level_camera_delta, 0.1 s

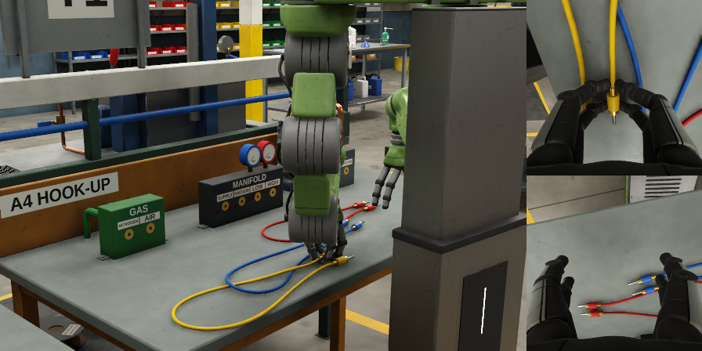R 366 516 1773, 0 100 0, -79 0 -62, 126, tips 18 -74 147, 18 74 147, -18 74 147, -18 -74 147. L 143 596 1547, 0 100 0, -68 0 73, 3, tips 19 7 145, 18 -12 145, -18 -14 145, -18 13 145. Base. Camera 609, 0 25 97, 100 0 0

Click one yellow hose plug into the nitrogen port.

R500500500 L496488500500495500497t500465473i500549459m500550460r500451460
